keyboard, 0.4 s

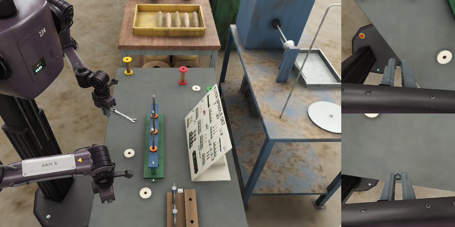R -212 973 500, 0 100 0, 29 0 -96, 11. L -293 972 941, 0 100 0, 78 0 -62, 11. Base. Camera 1124, 1 72 70, 100 -2 0

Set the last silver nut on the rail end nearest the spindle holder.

R> x11 L> x11 B 34 50 0.1
